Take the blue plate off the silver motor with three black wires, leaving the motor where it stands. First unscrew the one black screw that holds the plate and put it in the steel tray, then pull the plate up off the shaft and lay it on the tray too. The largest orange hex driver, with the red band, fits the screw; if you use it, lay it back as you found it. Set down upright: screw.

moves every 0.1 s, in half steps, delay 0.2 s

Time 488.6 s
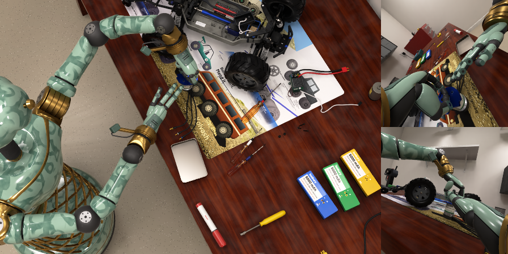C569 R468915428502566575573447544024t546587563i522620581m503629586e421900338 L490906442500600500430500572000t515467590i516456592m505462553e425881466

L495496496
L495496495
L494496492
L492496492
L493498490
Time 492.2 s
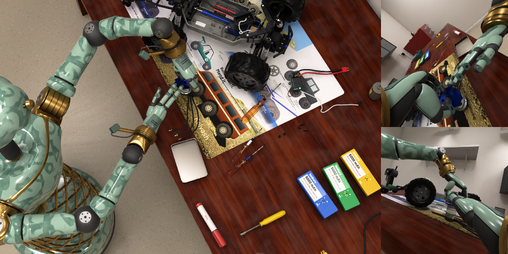C569 R468915428502566575573447544024t546587563i522620581m503629586e421900338 L489906439500600500430500572005t515473591i515448592m505464562e425882466

R494500500 L498500501
R493500502 L501500504
R495502505 L502500507
R496502507 L502500507
R496502507 L501500504
R496504505 L499498502
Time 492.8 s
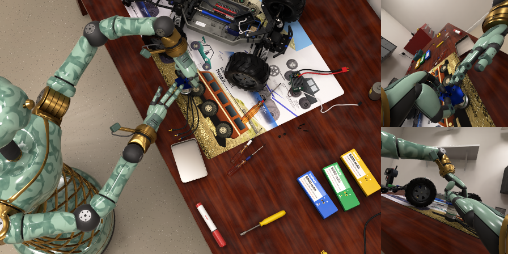C569 R468916429502566575573447544024t546587563i522620581m503629586e421901339 L490907441500600499430500572005t515473591i515448592m505464562e425881466

R497504503 L498498501
R496504501
R494504498 L496500499t500497499i500503499m500500499
R492504498 Lt500498500i500502500m500499500
R492504498m500501499 Lt501496498i501504498m500500499
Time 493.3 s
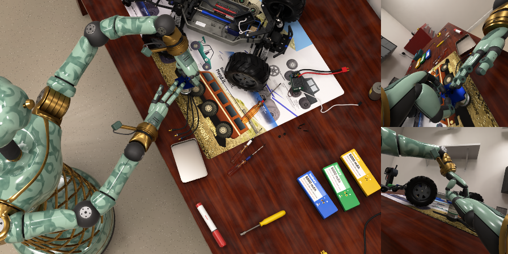C569 R469917431502566575573447544025t546587563i522620581m504629586e420902342 L491907442500600500430500572005t515473591i515448592m505464562e425881466

R492506498 Lt500500501i500500501m500500501
Rm499500499 Lt500501500
R494502498 Lt500501501i500499501
R494502498m498499501
Rm498498503
